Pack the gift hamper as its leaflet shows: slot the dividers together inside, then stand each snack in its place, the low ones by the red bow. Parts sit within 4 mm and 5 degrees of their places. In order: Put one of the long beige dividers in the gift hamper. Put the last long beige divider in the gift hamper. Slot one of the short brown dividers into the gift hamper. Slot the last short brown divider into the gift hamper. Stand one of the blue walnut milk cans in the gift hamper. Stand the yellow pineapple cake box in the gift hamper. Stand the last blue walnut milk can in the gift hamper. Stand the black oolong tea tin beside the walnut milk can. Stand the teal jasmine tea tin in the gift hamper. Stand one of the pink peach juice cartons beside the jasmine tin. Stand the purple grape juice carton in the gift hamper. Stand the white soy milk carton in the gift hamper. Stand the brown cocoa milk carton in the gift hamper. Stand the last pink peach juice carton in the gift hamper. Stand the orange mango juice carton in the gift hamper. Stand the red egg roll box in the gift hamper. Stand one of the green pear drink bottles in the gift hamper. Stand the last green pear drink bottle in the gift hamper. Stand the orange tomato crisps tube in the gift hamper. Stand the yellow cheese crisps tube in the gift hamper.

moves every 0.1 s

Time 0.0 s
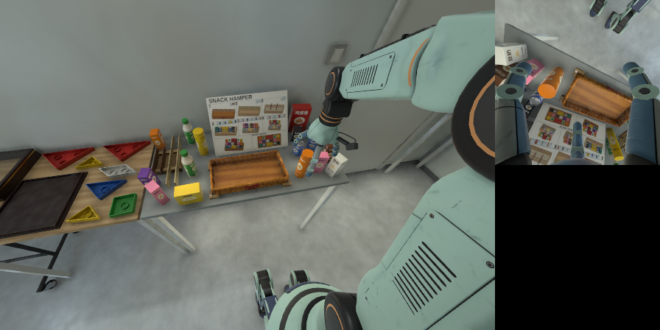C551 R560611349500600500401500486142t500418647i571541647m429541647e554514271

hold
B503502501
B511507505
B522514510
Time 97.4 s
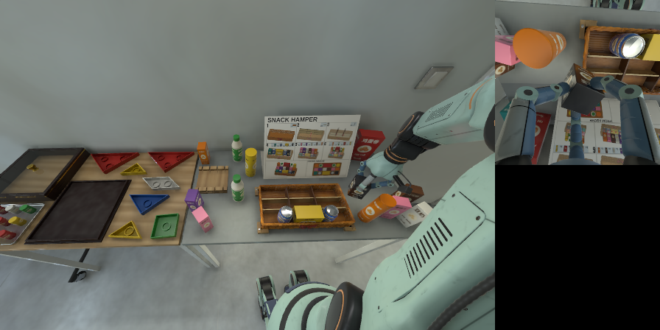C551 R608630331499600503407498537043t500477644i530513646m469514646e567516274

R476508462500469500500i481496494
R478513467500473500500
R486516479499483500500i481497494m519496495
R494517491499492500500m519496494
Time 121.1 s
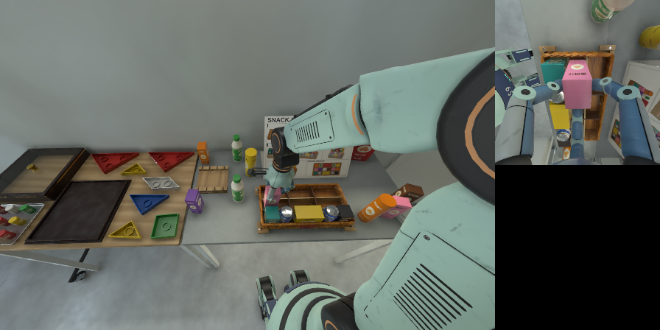C551 R527636327498600500549501587041t500471646i526514646m477513646e548513269

R499517500
R499516501
R499514500
R500510499
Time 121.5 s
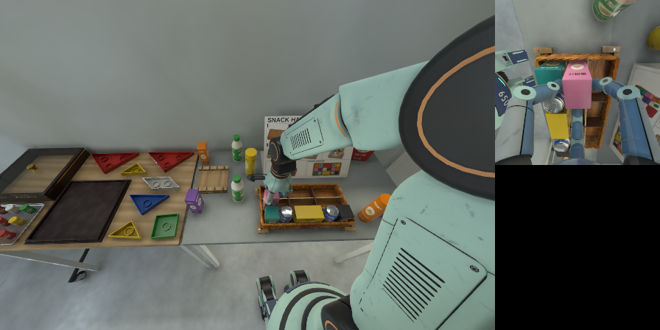C551 R527644327498600500549501587041t500471646i526514646m477513646e546516274

R500505499t501514495i485488493m510493495
R500501500
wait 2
R500501500t500510497i488491495m508495497
Rt500503499i496497499m503498499
Rt500499500i501500500m499501500
Rt500497500i503501500m497502500
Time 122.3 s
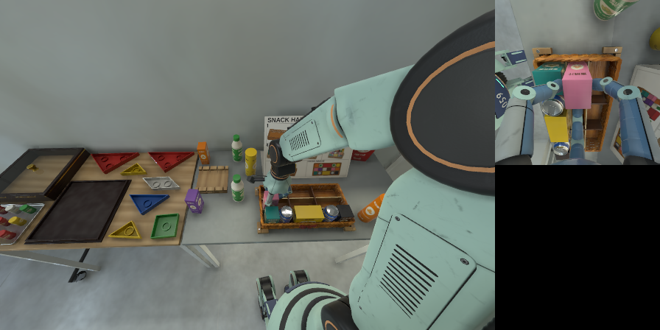C551 R527645327498600500549501587043t500470646i527515646m477514646e546516275

Rt500495500i504502500m496502500
R500500500t500493500i505504500m492504500
Rt500495500m494503501
Rt500498500i501502500
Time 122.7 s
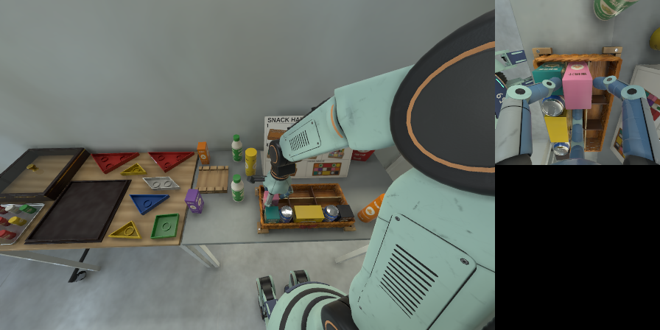C551 R527645327498600500549501587056t500463646i532518646m470517646e546516275

hold
Rm499501500
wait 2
R500487500
R496475500
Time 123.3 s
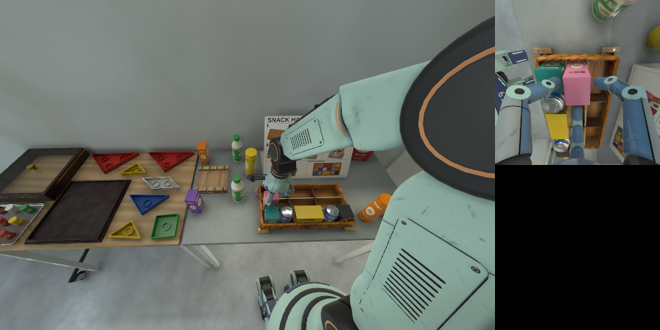C551 R527641327498600500549501587058t500463646i532518646m468519647e547515274

R481471500500497500500
R465474500500494500500
R454477501500493499500
R451481501499493499500
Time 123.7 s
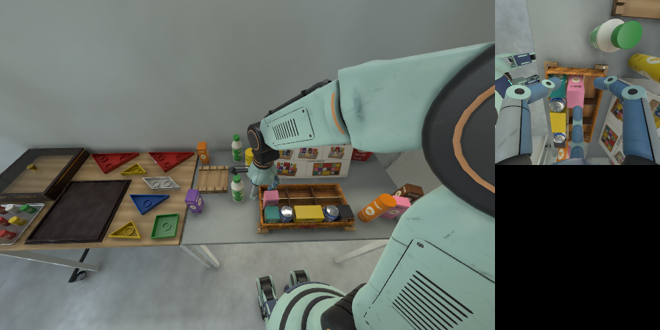C551 R511630327499600500541500591058t500463646i532519646m468519647e546513269

R451485501499493500500
R449490501500493501500
R449499500500492500500
R448506500500492500500
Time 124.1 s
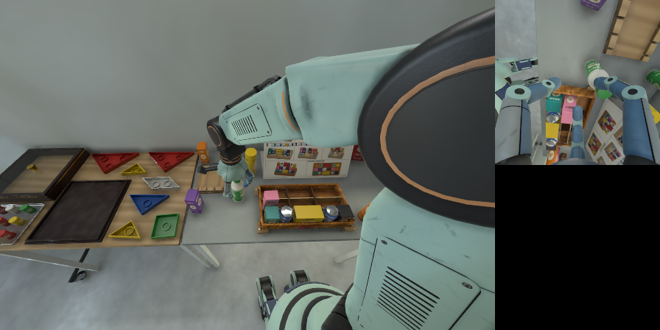C551 R488627327501600500530500595058t500463646i532519646m468519647e537516273

R448510501500492501500
R449511501500492501500
R449510501500492500500
R449510500500492500500
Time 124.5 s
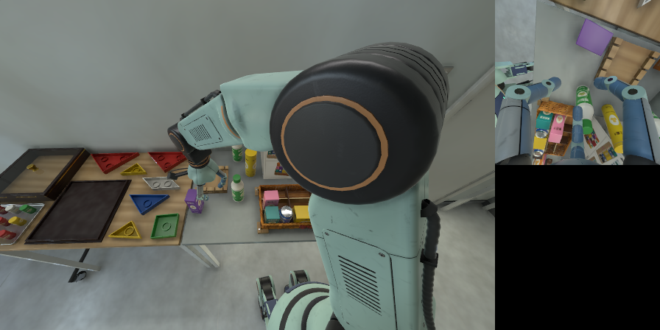C551 R466631328501600500518500598058t500463646i532519646m468519647e524524280

R451511500500493501500
R455511501500493501500
R469513501500495500500
R484514500
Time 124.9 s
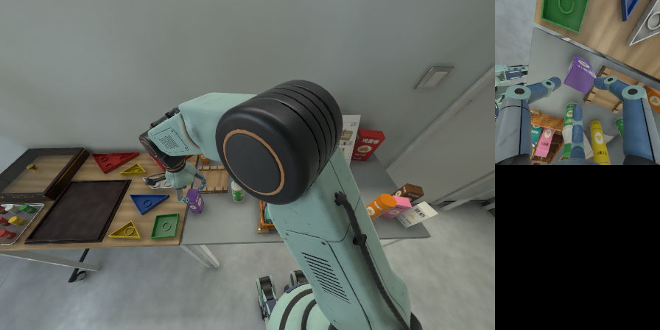C551 R449637328502600499510501599058t500463646i532519646m468519647e511533284

R494509500501499501500
R499503501
R500501500
hold
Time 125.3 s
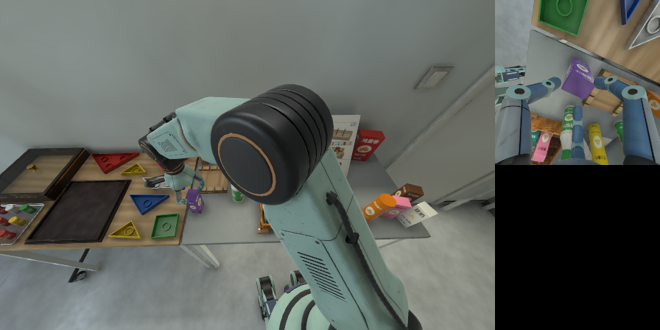C551 R448639328501600500509500600058t500463646i532519646m468519647e509534285

R500500500
hold
R501501500
R500509500
R500517500
